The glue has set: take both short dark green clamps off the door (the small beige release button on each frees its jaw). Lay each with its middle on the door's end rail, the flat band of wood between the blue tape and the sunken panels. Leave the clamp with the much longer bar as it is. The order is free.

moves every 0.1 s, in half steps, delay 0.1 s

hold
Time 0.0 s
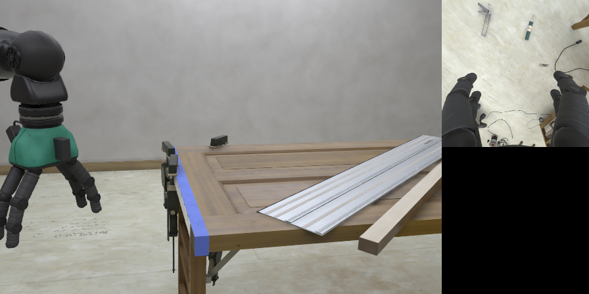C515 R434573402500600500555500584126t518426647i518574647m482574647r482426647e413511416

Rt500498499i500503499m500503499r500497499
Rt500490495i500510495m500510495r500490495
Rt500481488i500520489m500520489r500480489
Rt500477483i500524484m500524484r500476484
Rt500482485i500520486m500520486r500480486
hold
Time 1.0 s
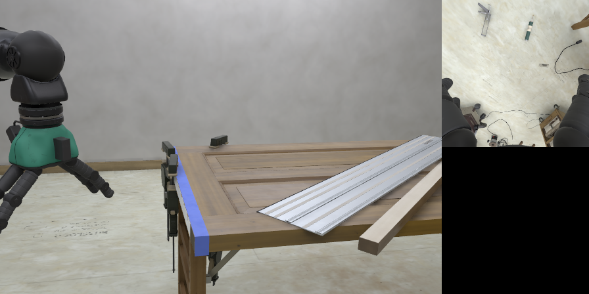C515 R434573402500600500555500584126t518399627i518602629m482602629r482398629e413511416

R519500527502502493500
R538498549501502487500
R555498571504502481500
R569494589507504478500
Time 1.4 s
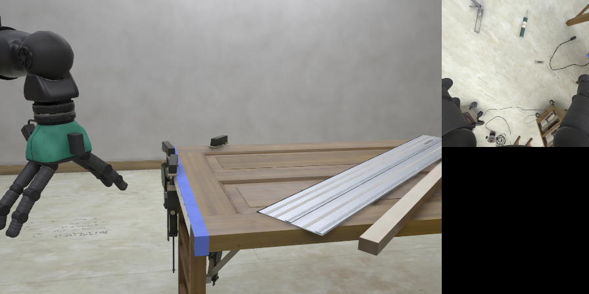C515 R441573410507600501555495583126t518399627i518602629m482602629r482398629e414511421

R575492600509506473500
R576488608511508472500
R572484609511508474500
R569482611513506473500
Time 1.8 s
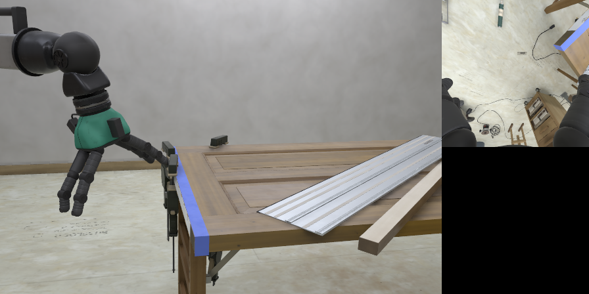C515 R457570433526596507557479579126t518399627i518602629m482602629r482398629e418511437

R563478613515508473500
R559476614518508474500
R557472615518508474500
R554470616520510475500
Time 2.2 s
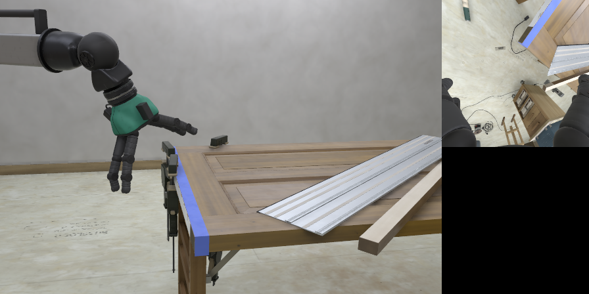C515 R471565459544588517555459572126t518399627i518602629m482602629r482398629e420511455

R548466619521510477500
R544464618523510476500
R540462620524510478500
R534458620526510479500
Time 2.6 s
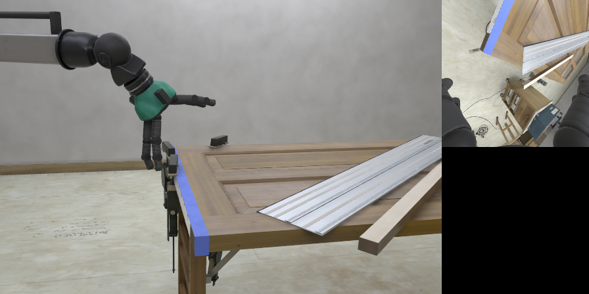C515 R481558486560576526552439559126t518399627i518602629m482602629r482398629e420511474

R530456621528512478500
R525452621531512480500
R521450621533512481500
R515450621534512483500
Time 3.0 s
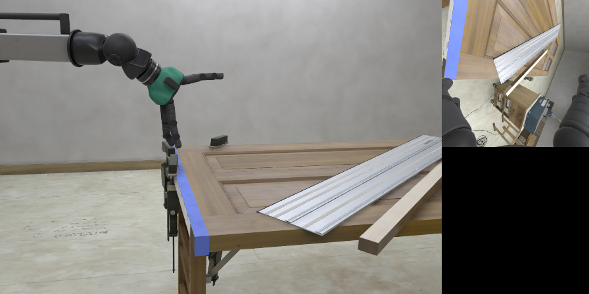C515 R487548513573560535547421539126t518399627i518602629m482602629r482398629e419511493

R509448623537512484500
R504444621539512485500
R499444618542514486500
R492444617544514487500
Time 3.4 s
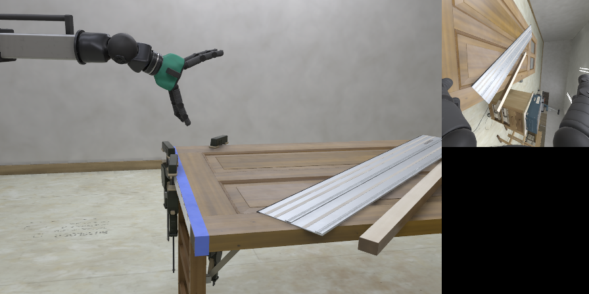C515 R489536540582540541540409510126t518399627i518602629m482602629r482398629e414511513

R486444613545514489500
R481448606546512491500
R476452599545512493500
R472456593545512495500
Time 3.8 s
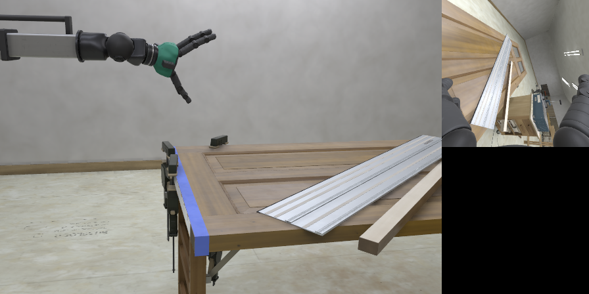C515 R485524564588521542534410474126t518399627i518602629m482602629r482398629e407511534

R467458588546512497500
R465464580547512499500
R461470577548512501500
R459474572546512503500
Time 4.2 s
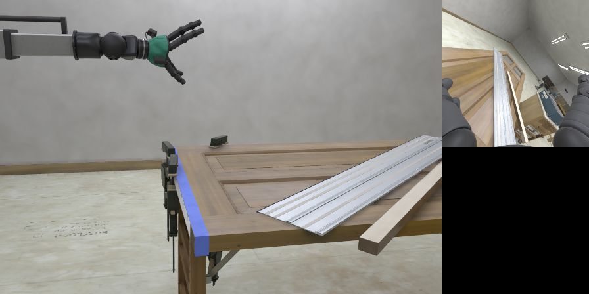C515 R477516583592507538530425441126t518399627i518602629m482602629r482398629e397511552

R457480566545512506500
R453484561544512509500
R450488558545512511500
R447496557545512511500
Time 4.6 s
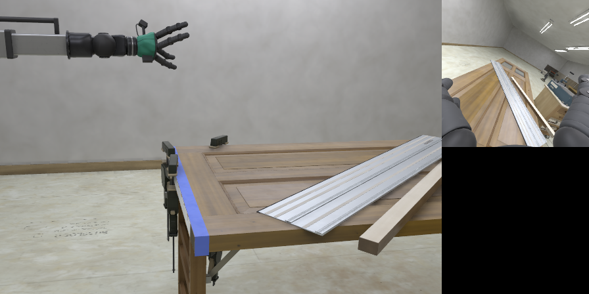C515 R467511596595500531527452417126t518399627i518602629m482602629r482398629e386511569

R446504553544512513500
R444510550544512513500
R442514548543512516500
R438518545541512516500
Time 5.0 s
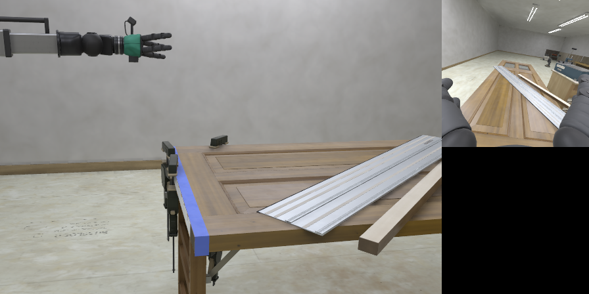C515 R455513607598502521522486403126t518399627i518602629m482602629r482398629e373511582

R439522541539512517500
R445524536532510516500
R455522528525508514500
R469516519519506510500
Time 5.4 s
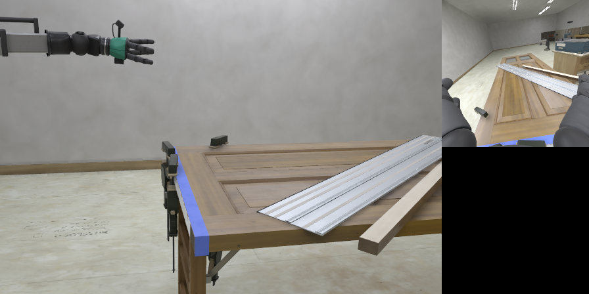C515 R442517615598510515513514402126t518399627i518602629m482602629r482398629e361511593

R481510512511502506500
hold
R498502501
R500500500500500500500
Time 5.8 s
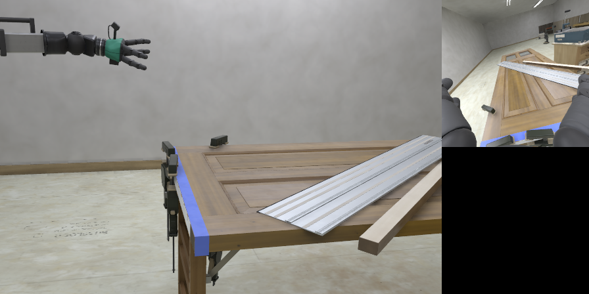C515 R438519617598513514511521403126t518399627i518602629m482602629r482398629e356511596

R500500500
hold
R500504500
R500510500
R500516500e500516500
R500522500e500522500
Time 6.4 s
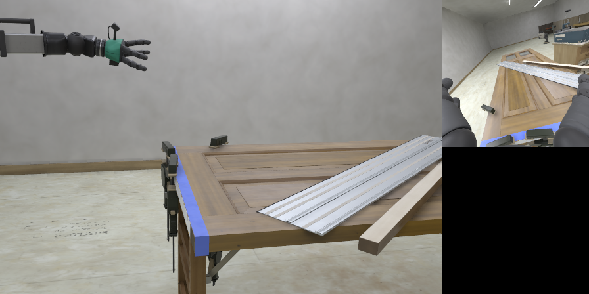C515 R438520617598513514511522403126t518399627i518602629m482602629r482398629e356512596

R500530500e501530502
R500536500e501536502
R500542500e501540502
R500546500e501542502
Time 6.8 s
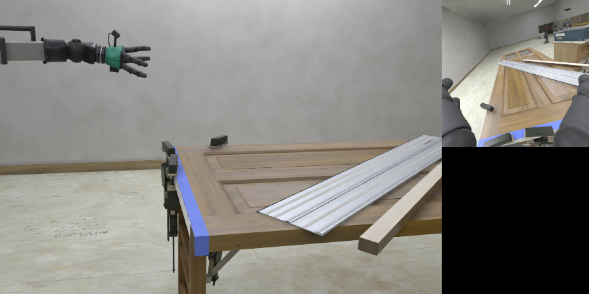C515 R438526617598513514511522403126t518399627i518602629m482602629r482398629e356518596

R500552500e501544502
R500558500e503544501
R500554500e501544502
R500550500e501544502
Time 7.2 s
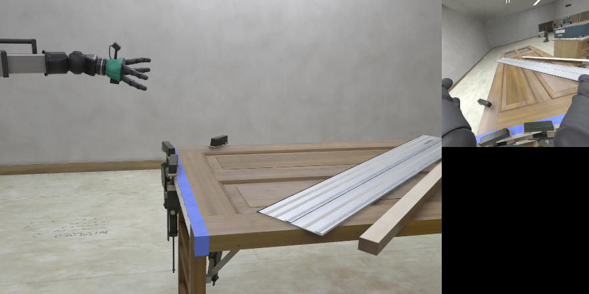C515 R438537617598515514510521403126t518399627i518602629m482602629r482398629e356528596

R500548500e501544502
R500550500e501544502
R500548500e501544502
R500548500e500544500
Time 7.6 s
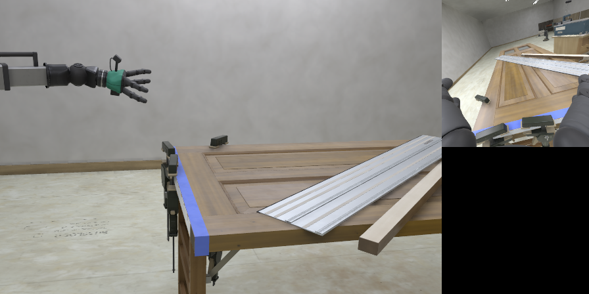C515 R438547617598515514510522403126t518399627i518602629m482602629r482398629e356538596

R500548500e500544500
R500548500e501544502
R500548500e501544502
R500550500e501544502
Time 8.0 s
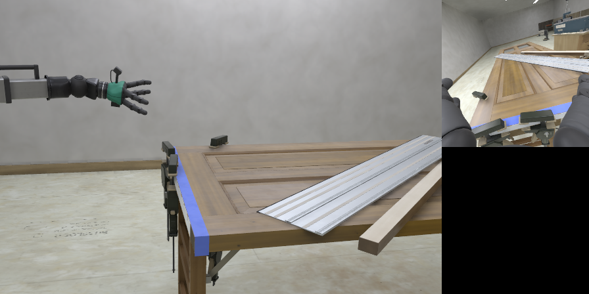C515 R438557617598514514510521403126t518399627i518602629m482602629r482398629e356548596

R500550500e501544502
R500550500e501544502
R500548500e500544500
R500548500e500544500
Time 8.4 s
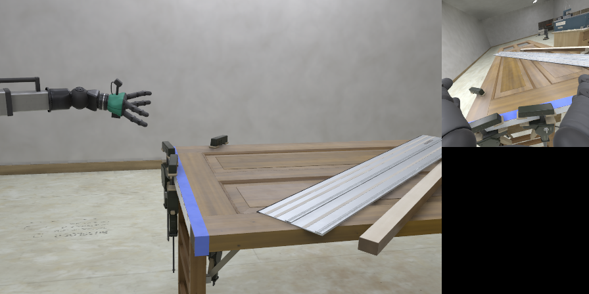C515 R438567617598515514510522403126t518399627i518602629m482602629r482398629e356558596

R500550500e501544502
R500550500e501544502
R500550500e501544502
R500550500e501544502
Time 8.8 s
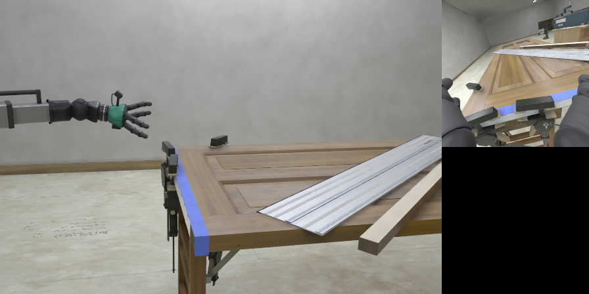C515 R438577617598515514510522403126t518399627i518602629m482602629r482398629e356568596

R500550500e500544500
R500548500e500544500
R500546500e500544500
R500548500e501544502
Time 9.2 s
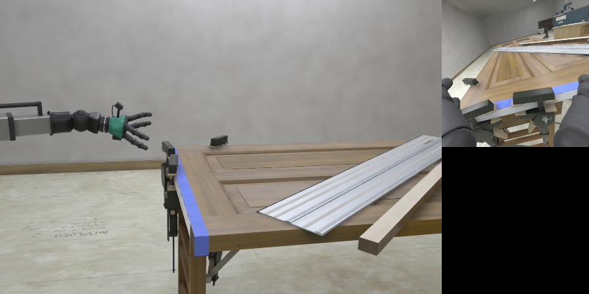C515 R438587617598515514510521403126t518399627i518602629m482602629r482398629e356578596

R500552500e501544502
R500552500e501544502
R500548500e500544500
R500546500e500544500
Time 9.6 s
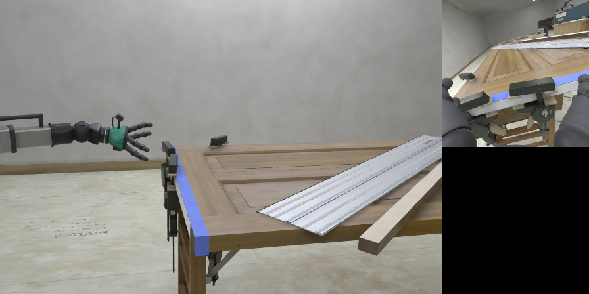C515 R438598617598515514510522403126t518399627i518602629m482602629r482398629e356588596

R500550500e501544502
R500548500e501544502
R500548500e501544502
R500546500e500544500
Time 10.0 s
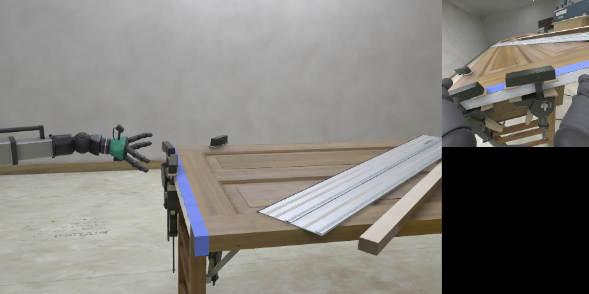C515 R438607617598515514510521403126t518399627i518602629m482602629r482398629e356598596

R500542500e500544500
R500536500e500542500
R500528500e500532500
R500520500e500520500
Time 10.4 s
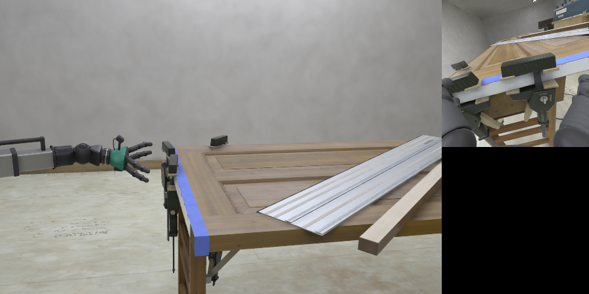C515 R438616617598513514511522403126t518399627i518602629m482602629r482398629e356608596

R500512500e501512502
R500506500
hold
hold
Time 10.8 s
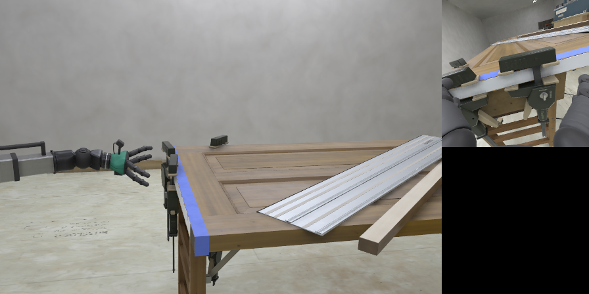C515 R438619617598513514511522403126t518399627i518602629m482602629r482398629e356611596

hold
R500506500
R500518500e501518502
R500532500e501532502
R500546500e501540502
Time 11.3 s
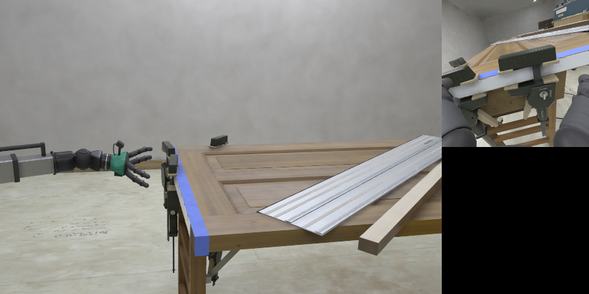C515 R438621617598513514511522403126t518399627i518602629m482602629r482398629e356613596

R500556500e503544501
R500556500e503544501
R500552500e503544501
R500548500e501544502
